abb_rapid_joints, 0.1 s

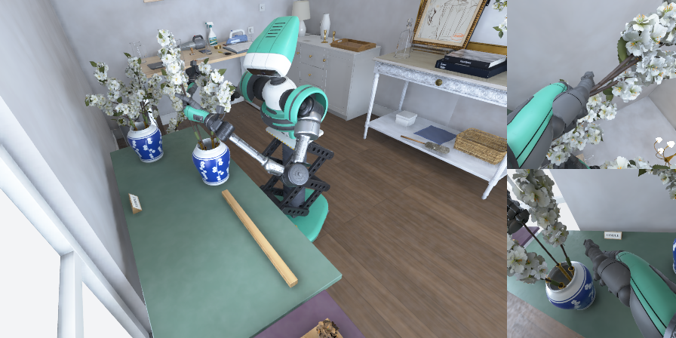R joints 24 65 19 125 107 -79 53, 414 -206 1075, -20 77 -60, 98 13 -15, 0, tips 64 96 79, 23 64 95, 5 66 100, -12 62 95, -30 56 82. L joints 52 30 -28 115 108 -20 60, 500 -7 1222, -26 -85 46, -97 24 -11, 0, tips 56 -100 78, 23 -50 63, 5 -44 53, -12 -43 51, -29 -48 58. Torso joints 183. Base. Camera 786 1019 1591, -37 -71 -60, -85 52 -9
T_ROB_R: MoveAbsJ [23.9,64.7,19.3,125.3,107.5,-78.8,53.0], vmax, fine, tool0;
T_ROB_R: g_MoveTo 0.0;
T_ROB_R: Set_thumb [63.9,96.1,79.4];
T_ROB_R: Set_index [22.7,64.4,95.1];
T_ROB_R: Set_middle [4.8,66.2,100.5];
T_ROB_R: Set_ring [-12.4,61.6,94.9];
T_ROB_R: Set_little [-30.1,55.9,82.0];
T_ROB_L: MoveAbsJ [51.9,30.4,-27.6,115.0,107.6,-20.2,59.9], vmax, fine, tool0;
T_ROB_L: g_MoveTo 0.0;
T_ROB_L: Set_thumb [55.5,-99.7,77.6];
T_ROB_L: Set_index [22.8,-50.2,63.1];
T_ROB_L: Set_middle [5.2,-44.3,52.9];
T_ROB_L: Set_ring [-12.1,-42.5,51.5];
T_ROB_L: Set_little [-29.4,-47.5,58.0];
Set_torso [182.7];
Set_base [0.0,0.0,0.0];

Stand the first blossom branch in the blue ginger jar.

T_ROB_R: Set_index [22.7,64.3,95.0];
T_ROB_R: Set_middle [4.8,66.1,100.4];
T_ROB_R: Set_ring [-12.4,61.5,94.8];
T_ROB_R: Set_little [-30.1,55.8,81.9];
T_ROB_L: MoveAbsJ [47.5,28.6,-26.4,115.7,108.6,-21.5,55.1], vmax, fine, tool0;
T_ROB_L: Set_thumb [59.0,-98.2,78.6];
T_ROB_L: Set_index [22.9,-51.1,62.7];
T_ROB_L: Set_middle [5.2,-46.1,52.6];
T_ROB_L: Set_ring [-12.2,-43.1,51.2];
T_ROB_L: Set_little [-29.5,-47.8,57.5];
Set_base [-0.1,-0.1,0.0];
